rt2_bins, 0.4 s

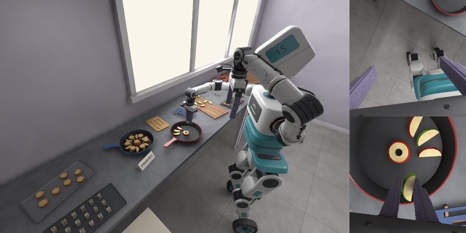R 536 -164 949, -1 0 -100, 69 -73 0, 22. L 326 163 1294, 0 0 -100, 0 -100 0, 128. Base. Camera 514 879 1718, 11 -82 -57, -99 -13 0

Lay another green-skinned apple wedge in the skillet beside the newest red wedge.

0 166 200 117 127 127 158 217 128 128 128 128 128 128 0 128 128 128
